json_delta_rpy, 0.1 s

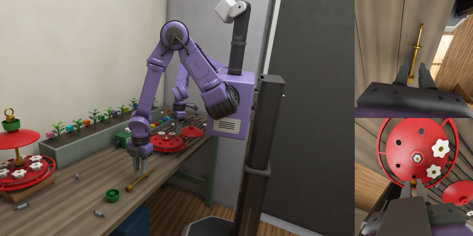R 307 -28 902, 0 0 -100, 57 -82 0, 16. L 355 331 860, 0 0 -100, -98 19 0, 28. Base. Camera -5 1071 1381, 26 -91 -33, -95 -30 5

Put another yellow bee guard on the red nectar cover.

{"right": {"position": {"x": 0.0, "y": 0.1, "z": -11.2}, "grip": 0.00}}
